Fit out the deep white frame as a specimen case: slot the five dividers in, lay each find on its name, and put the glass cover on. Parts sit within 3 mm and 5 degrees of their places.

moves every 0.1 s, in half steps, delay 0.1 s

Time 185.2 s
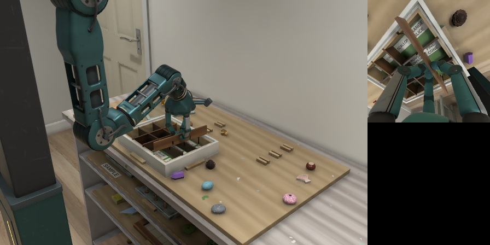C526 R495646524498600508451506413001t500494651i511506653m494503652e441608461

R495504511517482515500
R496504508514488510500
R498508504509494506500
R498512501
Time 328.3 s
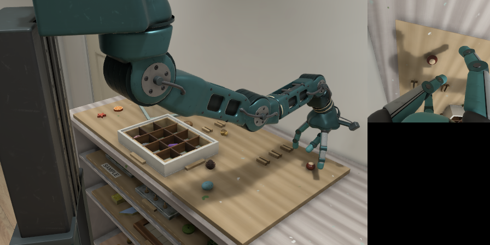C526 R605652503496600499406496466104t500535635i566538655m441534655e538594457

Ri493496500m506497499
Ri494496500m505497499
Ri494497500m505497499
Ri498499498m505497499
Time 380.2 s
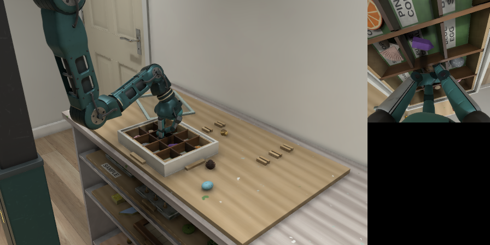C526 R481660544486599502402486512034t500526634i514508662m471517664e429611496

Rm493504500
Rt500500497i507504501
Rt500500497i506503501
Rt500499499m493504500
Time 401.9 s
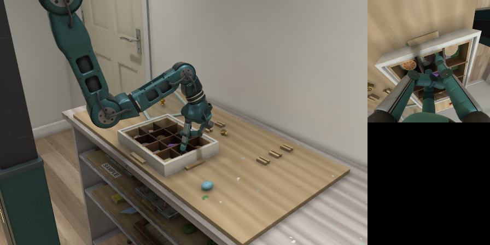C526 R502651520477597503403477512033t500528618i523513663m483510662e440610496

R500474500t500501491m493504501
R500472500i507504500m493504501
R500478500i507504500m493504501
R500486500i507504500m493504501
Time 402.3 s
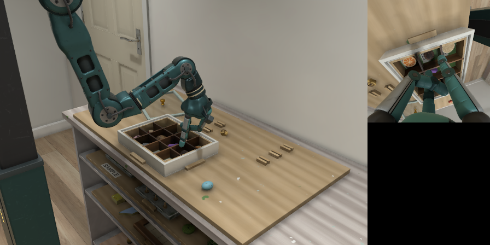C526 R502646520478597503403477512042t500529607i528516664m479512663e441610497

Ri507504500m493504501
Ri507504500m493504500
Ri507504500m493504500
Ri507504500m493504500
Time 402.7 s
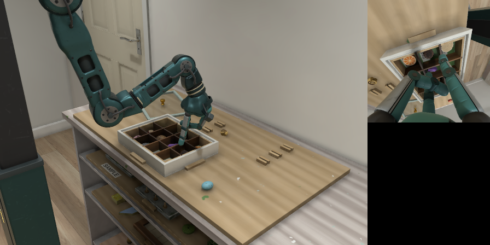C526 R502645520477597503403477512049t500530606i531518664m472516664e441609497

Ri507504500
Ri507504500m493504500
Ri507504500m493504500
Ri507504499m493504500
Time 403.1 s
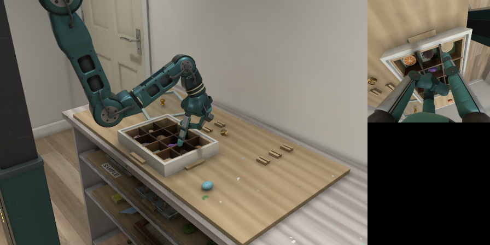C526 R502645520477597503403477512055t500530606i538522664m470517664e442609497

Ri507504499m493504500
Ri507504499m493504500
Rm493504500
Ri507504499m493504500
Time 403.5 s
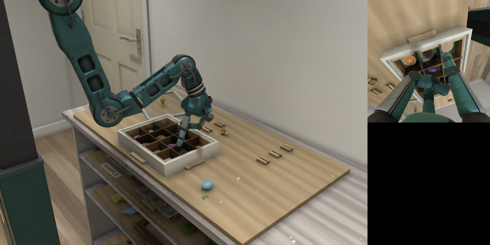C526 R502645520477597503403477512061t500530606i541524664m466520664e442609497

Ri507504499m493504499
Ri507504499m493504499
Ri507504499m493504499
Ri507504499
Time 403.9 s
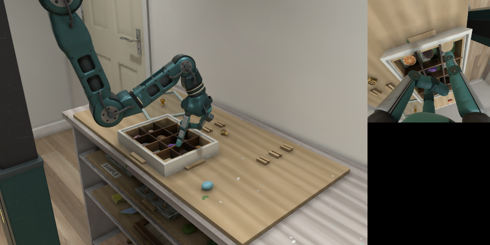C526 R502645520477597503403477512067t500530606i544525664m462522664e442609497

Ri507504499
Ri507504499m493504499
Ri507504498m493504499
Ri507504498m493504499
R499500503i507504498m493504499
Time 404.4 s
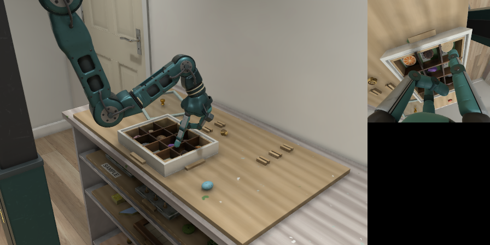C526 R502645520477597503403477512075t500530606i551530662m459524664e442609497

R496500505501506497500i507504498m493504499
R491498511503514493500i507504498m493504499
R483496518507524488500i507504498m493504499
R478496525508530487500i507504498m493504499
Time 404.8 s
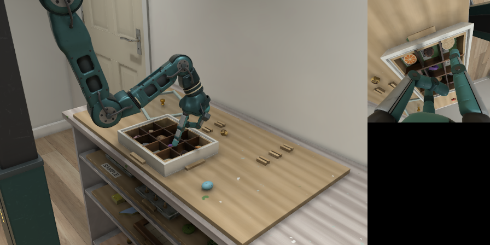C526 R501645522481598506404480519080t500530606i554531662m455526664e440610497

R475494527510532486500i507504498m493504499
R475496527513532487500i507504498m493504498
R477496527514532488500i507504498m493504498
R477496527515532490500i507504497m493504498
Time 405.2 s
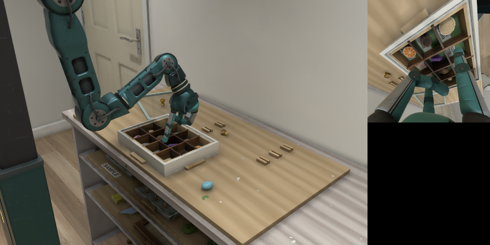C526 R496644528495598518409488540090t500530607i561535660m449530662e432611495

R477496527519532492500t500499497i507504497m493504498
R477496527520530494500i507504497m493504498
R477496527520530494500t500499497i506504496m493504498
R476498528519530497500i506504496m493504498
